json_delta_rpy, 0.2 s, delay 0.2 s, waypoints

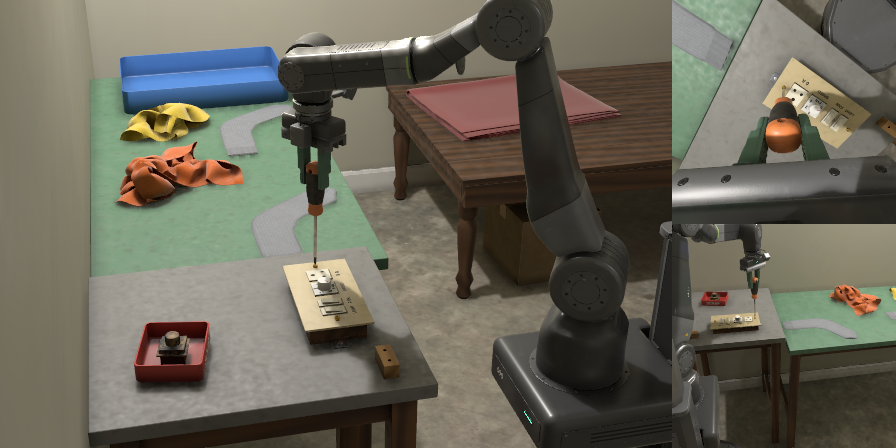R 451 -316 216, 0 0 -100, -62 78 0, 31. Base. Camera 758 1290 960, -19 -87 -45, -98 22 -1

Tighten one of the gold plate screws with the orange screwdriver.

{"arm": {"position": {"x": 1.0, "y": -0.7, "z": -0.2}, "rotation": {"roll": 0.1, "pitch": 0.0, "yaw": 52.8}, "grip": 0.20}, "base": {"forward": 0.0, "left": 0.1, "turn_left": 0.0}}
